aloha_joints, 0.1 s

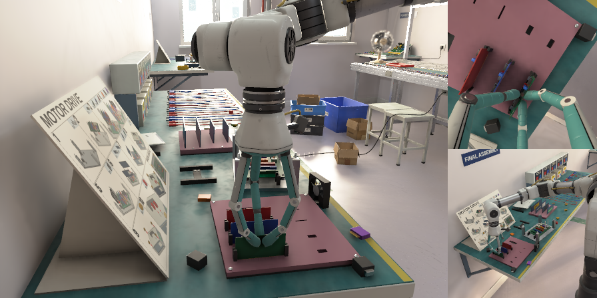R joints 73 24 -83 74 -105 83 147, 577 -30 50, 1 4 -100, 13 99 4, 7, tips 0 -12 200, 6 5 201, -9 6 200. Torso joints 421. Base. Camera 762 423 361, -25 -91 -32, -96 27 -1
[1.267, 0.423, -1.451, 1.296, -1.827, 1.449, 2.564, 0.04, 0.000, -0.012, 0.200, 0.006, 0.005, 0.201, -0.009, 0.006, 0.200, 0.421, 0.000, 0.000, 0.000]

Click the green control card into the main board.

[1.267, 0.423, -1.451, 1.296, -1.828, 1.449, 2.563, 0.07, 0.000, 0.010, 0.190, -0.021, -0.013, 0.185, 0.021, -0.012, 0.185, 0.421, 0.000, 0.000, 0.000]
